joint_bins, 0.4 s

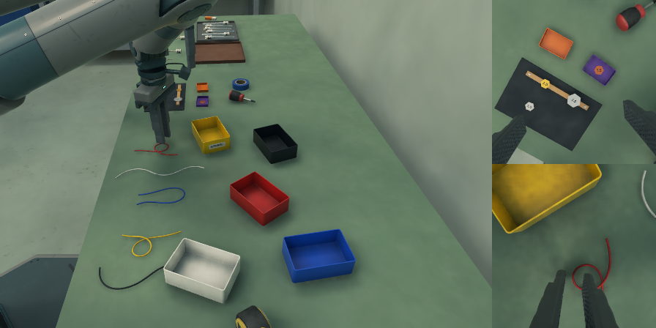R joints -61 147 47 124 97 -56 141, 497 -187 29, 0 0 -100, -89 -46 0, 22. L joints 97 7 -87 68 -85 97 -119, 691 -15 151, 0 0 -100, 0 -100 0, 128. Torso joints 619. Camera 67 -934 587, 56 55 -62, 70 -71 1

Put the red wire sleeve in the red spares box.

123 128 129 127 122 128 131 45 128 128 128 128 128 128 128 255 128
